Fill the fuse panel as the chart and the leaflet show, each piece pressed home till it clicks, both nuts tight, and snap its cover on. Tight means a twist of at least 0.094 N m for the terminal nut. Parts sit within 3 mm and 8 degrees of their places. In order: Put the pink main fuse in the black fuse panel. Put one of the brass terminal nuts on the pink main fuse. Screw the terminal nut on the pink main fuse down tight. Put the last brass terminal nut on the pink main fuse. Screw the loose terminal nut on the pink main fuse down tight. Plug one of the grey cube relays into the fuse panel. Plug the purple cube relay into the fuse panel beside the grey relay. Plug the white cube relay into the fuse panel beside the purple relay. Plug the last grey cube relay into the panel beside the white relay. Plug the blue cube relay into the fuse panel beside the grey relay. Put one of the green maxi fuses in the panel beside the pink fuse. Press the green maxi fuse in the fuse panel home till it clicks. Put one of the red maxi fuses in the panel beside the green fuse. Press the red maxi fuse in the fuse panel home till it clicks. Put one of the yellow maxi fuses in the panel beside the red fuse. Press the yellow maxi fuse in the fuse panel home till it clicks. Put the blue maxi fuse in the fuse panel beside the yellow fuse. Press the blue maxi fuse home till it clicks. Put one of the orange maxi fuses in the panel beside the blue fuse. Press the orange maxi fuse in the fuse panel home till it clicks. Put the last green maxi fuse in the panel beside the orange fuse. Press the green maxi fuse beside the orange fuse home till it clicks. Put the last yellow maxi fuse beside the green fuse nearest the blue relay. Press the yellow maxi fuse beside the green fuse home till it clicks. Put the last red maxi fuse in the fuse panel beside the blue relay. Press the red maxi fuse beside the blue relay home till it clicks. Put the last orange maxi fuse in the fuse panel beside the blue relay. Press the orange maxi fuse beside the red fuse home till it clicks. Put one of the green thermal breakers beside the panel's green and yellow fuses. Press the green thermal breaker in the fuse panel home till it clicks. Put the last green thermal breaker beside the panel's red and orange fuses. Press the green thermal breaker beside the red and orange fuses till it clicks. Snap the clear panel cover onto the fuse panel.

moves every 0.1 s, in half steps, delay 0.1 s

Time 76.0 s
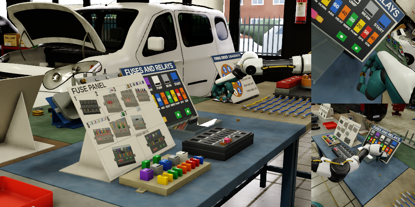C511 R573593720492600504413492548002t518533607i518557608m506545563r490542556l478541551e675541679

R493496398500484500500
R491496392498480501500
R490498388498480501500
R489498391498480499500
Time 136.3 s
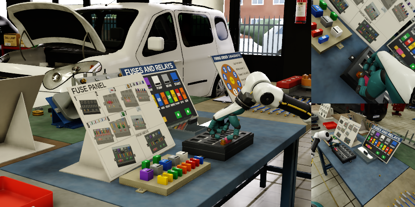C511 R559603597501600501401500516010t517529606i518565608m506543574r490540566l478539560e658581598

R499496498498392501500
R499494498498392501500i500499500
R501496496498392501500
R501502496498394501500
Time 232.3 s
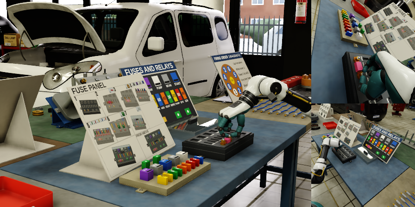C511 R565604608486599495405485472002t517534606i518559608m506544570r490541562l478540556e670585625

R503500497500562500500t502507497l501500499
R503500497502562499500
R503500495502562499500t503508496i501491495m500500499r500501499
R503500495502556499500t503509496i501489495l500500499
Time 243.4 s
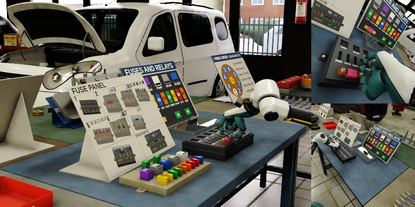C511 R567604609490599512440485578001t514535606i521558608m507545566r490542559l479541553e663583591

Rt507516491l500500499
Rt505511494i502490494
R496500495500498500500t501503499i500497499l501500500
R496496495499482498500t499498500i499501500l500500501
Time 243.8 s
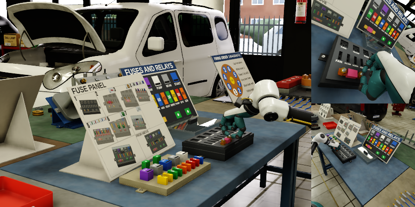C511 R567604609491599512439485578001t514535606i518558608m507544565r490542558l478541552e663583591

R494492495499444498500t500496501i500504500
R498488499500412500500t500496501
R502490501501398502500t501499500i499504500m500500503r500500502l501500501
R502490501499398502500t502500500m500499505r500500503l500500502
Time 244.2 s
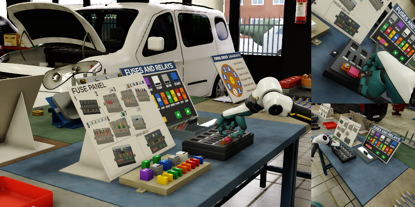C511 R566603608487599506409486539007t514531607i518562608m507544566r490542559l478541553e669587601

R500494500499402502500t503500500i500501500m499500506r500500504l500500503
R499494498498406501500m499500505l500500503
R501494496498408501500m500500502r500500502
R501494496498406501500t501500500m500500502r500500502l500500502
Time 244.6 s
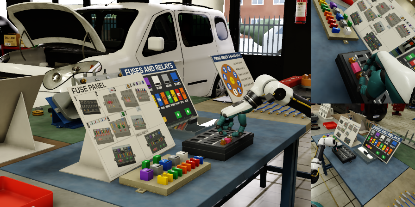C511 R565603608486599497404486474007t517531607i518563608m506544572r490542563l478541557e669585624

R499498498498406501500m500500502
R499502498498402501500l501500501
R499506498498406501500r500499501l501499501
R499502498496440501500
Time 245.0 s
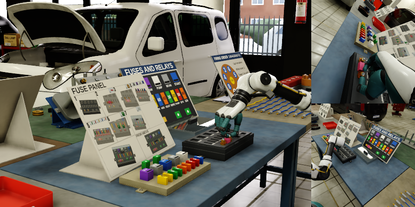C511 R565605608491599489441486421007t517531607i518563608m506544574r490542564l478540559e659576637

R502500499498476501500r500499501
R504498499r500499501
Ri499500501
Rt500501500i499499501
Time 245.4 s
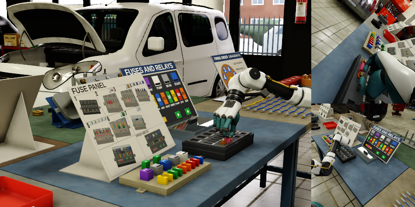C511 R565605608492599487449485415007t517531607i518563608m506544574r490540566l478540559e657574637

Rt500505500i500495500
R501500498500502500500
R502500499500504500500i501495500
R504500499500506500500t501502498i501497499
R504500499500518500500m500500499r500500499l501500499
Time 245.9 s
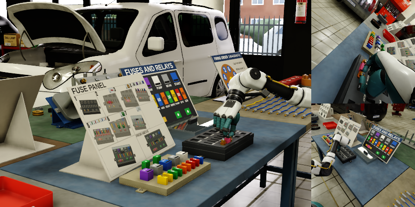C511 R565604608492599487448485416002t517534607i518559608m506544574r490540566l478540559e658574637

R504500499500540500500i500497498m500500498r500500498
R504500499502556499500m500500497l500500498
R504498499500560500500t500502499r500500498
R504498499500562500500l500500499
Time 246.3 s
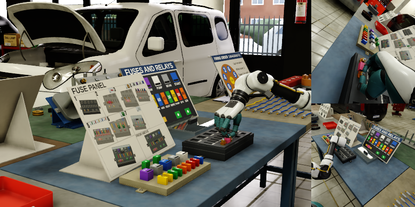C511 R565605608489599490427485434002t518534606i518559607m506544571r490540564l479540557e665579635

R504498499500562500500t501503499i501495499m500500499r500501499
R503498497502562499500t501504499i501495498r500501499l501500499
R503500497502562499500t501505498i501494497m500500499
R503500497502562499500t501506498i501493497m500500499r500500499
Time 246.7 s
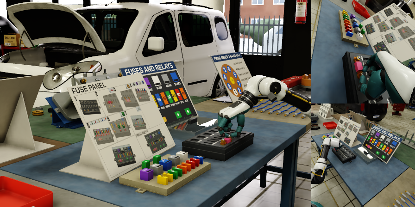C511 R565604608486599495406485470002t517534606i519559608m506544570r490541562l479540556e670586624

R503500497500560500500t502507497m500500499r500500499l500500499
R503500497500562500500t502508497i501492497m500500499
R503500495502562499500t503508496i502492496m500500499r500501499
R503500495502562499500
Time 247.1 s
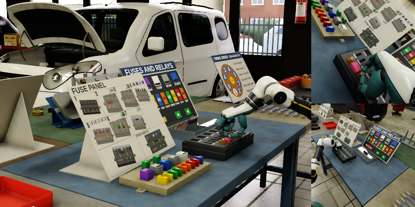C511 R566604609485599501402485512001t516534606i518558608m506544569r490541561l479540555e671588609

R502500493502562499500t503509495i501491495m500500499r500501499l500501499
R500500494500562500500
R500500494502560499500t504510495i502490494m500500498r500500499
R501500496502552499500
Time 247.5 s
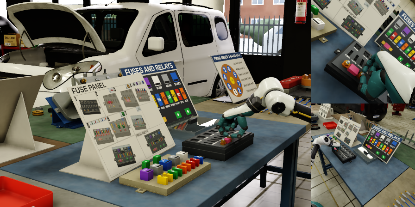C511 R566604609487599507416486552001t515535605i518558607m506544568r490542560l478541555e668586596

R501500496500536500500t504511495i502489494r500500499l501500499
R499500496500526500500t505512494i502488493r500500499
R499498498500500500500
Rt505513493i502487492m500501499r500500499l500500499
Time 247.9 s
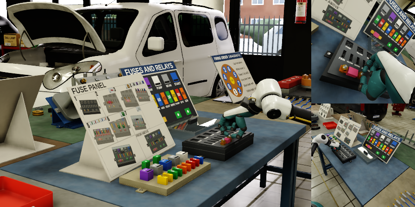C511 R567604609490599510430485570001t516535606i521558608m506544567r490542559l479541554e665585593

Rt505514493i499486491
R499498496
Rt505515492m500500499r500501499
Rl500501499
Rt502507497i501493497
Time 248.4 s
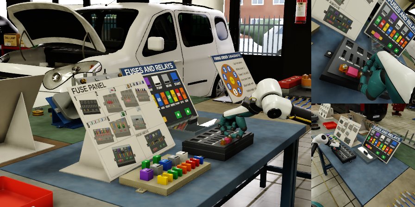C511 R567604609489599510426486566001t516535606i518558608m506545565r490542558l478541552e666585594

R499496498t500499500i500501500m500500501r500499501l500500501
R499494498t500497501i500502500r500499501l500499501
Rt500495501i499505500
R501480498t500491500i499511500m500500502r500500502l500500501
R504462499t501493500i499509500m500499505r500499504l501498503
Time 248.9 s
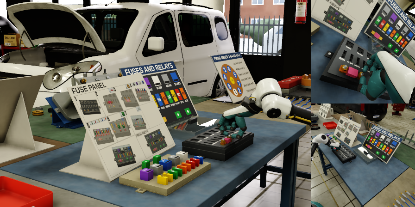C511 R566604609489599509427486566006t516532607i518560608m506545566r490541559l478541553e666585594

R504444499m500500505r500499505
R502440499m500499505r500499504l501499503
R501452498m500500504
Rr500500502l500500502
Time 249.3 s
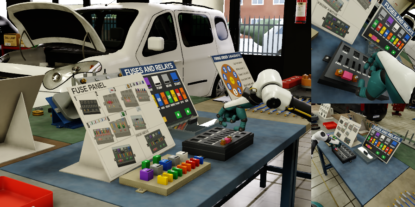C511 R566594609489599509427485566016t517525606i517569608m506543572r490540564l479539557e662583593

Rl500500502
R502496499
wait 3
Rt500499502i499502503
Rt501493509i498509511
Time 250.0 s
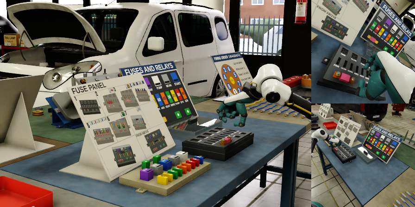C511 R566593609489599510427486566017t517525607i517569608m506544574r490540566l479539559e662583592

Rt502480516i497523516
Rt502471514i499530511
Rt499472507i501523504
Rt498484501
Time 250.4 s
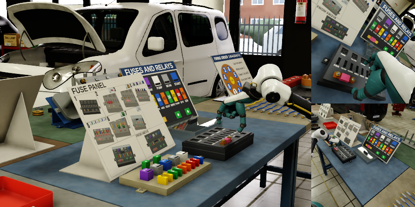C511 R566593609489599510427486566063t518495624i515602624m506544574r490540566l479539559e662583592

Rt497493499i501503499
Rt498498499
Ri500501500
hold
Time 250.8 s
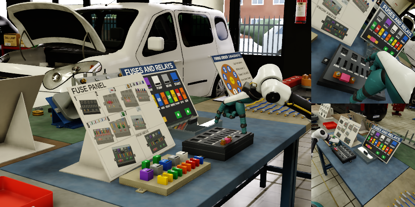C511 R566593609489599510427486566071t515489623i516606623m506544574r490540566l479539559e662583592

Rt500499500
hold
B501502499
B505508496
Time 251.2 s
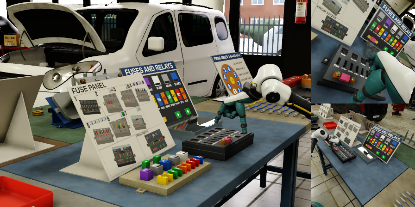C511 R566593609489599509427486566072t515487623i515606624m506544574r490540566l479539559e662583592

B510517492
B514525489
B519533485
B524540482
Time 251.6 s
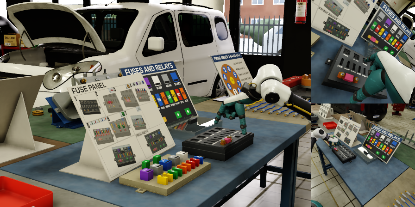C511 R565592603489599510429485569072t515488623i515606624m506544574r490540566l479539559e660583582

B528547479
B530551476
B533555474
B535558473
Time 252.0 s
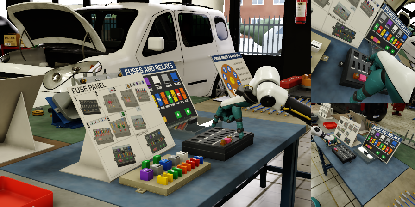C511 R560592589490599511434486573072t515488623i515606624m506544574r490540566l479539559e653583563

B537561472
B537561472
B536560472
B535558473
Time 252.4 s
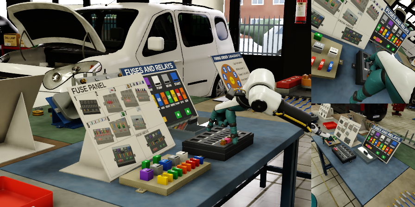C511 R553592573491599511440486579072t515488623i515606624m506544574r490540566l479539559e644583540

B533556474
B530551476
B528546478
B524540481
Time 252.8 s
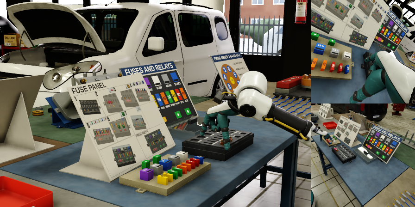C511 R546592560492599512446485583072t515488623i515606624m506544574r490540566l479539559e634583521

B519533485
B515526489
B510518492
B505509496
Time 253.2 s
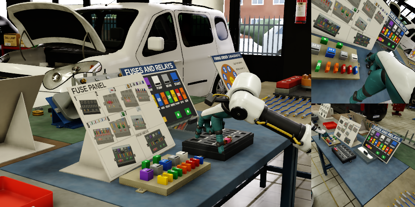C511 R542592553492599513449485585072t515488623i515606624m506544574r490540566l479539559e629583511

hold
hold
hold
hold
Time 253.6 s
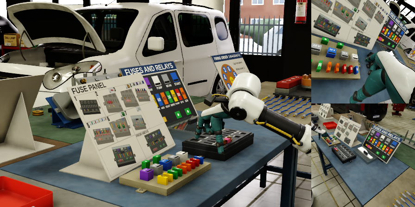C511 R542593554492599512449486585072t515488623i515606624m506544574r490540566l479539559e629583511

hold
hold
hold
hold
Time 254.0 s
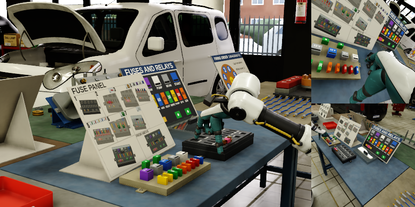C511 R542593553492599512449486585072t515488623i515606624m506544574r490540566l479539559e628583510

R498496499500498500500t500501500i500499500
R474498489498492499500t500512501i500489501
R449498482497482497500t500512501i500488501
R433498476494472493500t500514501i500485501
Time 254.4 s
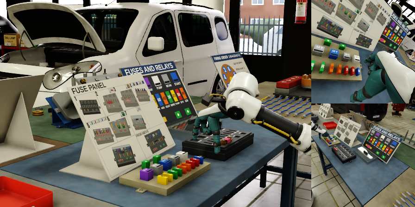C511 R537593552493599511444487582057t515498624i516595625m506544574r490540566l479539559e625581511

R428498475494468493500t500513500i500486500
R426498476492466494500t500513500i500487500
R426498476491464492500t500513500i500488500
R426496476491464492500t500511500i500495500
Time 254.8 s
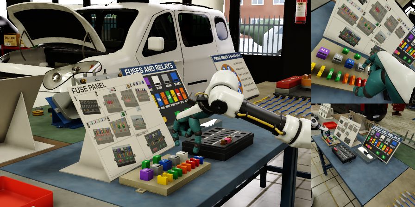C511 R523593548496600505428494569036t515511624i516580625m506544574r490540566l479539559e618575512

R426498474492466494500t500503500i500495500
R426506474495478497500t500502500
R434516475t500499500i500499500
R457528481t500509499i500492499m500500499r500500499l500500499
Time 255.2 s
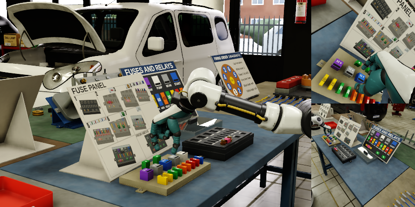C511 R506595543501600500416501554026t515518624i516574625m506544574r490540566l479539559e604562513

R482534489t500502500i500499500m500499500r499500500l500500501
R497524497t500508499i500493499m500500499r500500499l500501500
Rt500498500i500503500m500500501r500500501l500500501
hold
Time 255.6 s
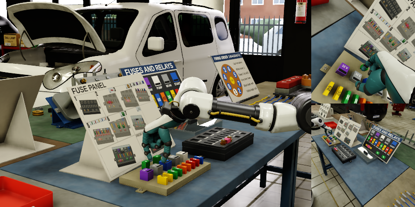C511 R504601541500600500416500554017t515524624i516569625m506543573r490540565l479539559e603560513

hold
hold
R503510497
R503522497
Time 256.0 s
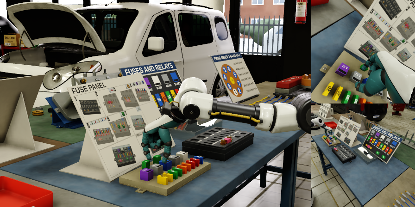C511 R504601541500600500416500554022t515521624i516573625m506544574r490540566l478539560e603560513

R503528497
R501522498
R501512498
hold
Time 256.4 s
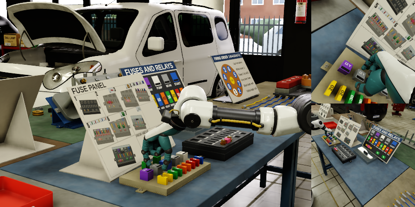C511 R504607541500600500416500554022t515521624i516573625m506544574r490540566l478539560e603561513

hold
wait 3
R503494497
hold
hold
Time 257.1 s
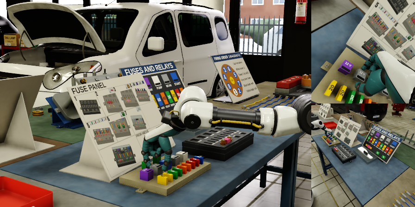C511 R504606541500600500416500554022t515521624i516573625m506544574r490540566l478539560e603561513

hold
R501502498500498500500t500505500i500497500
R501506498
Ri500497500
Rt500503500i500497500
